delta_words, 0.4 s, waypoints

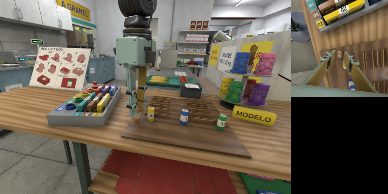R -25 209 448, 1 100 0, 50 0 87, 38. Camera 275, 1 34 94, 100 -4 0

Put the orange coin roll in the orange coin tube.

R up 1 tipaway 0 close 38
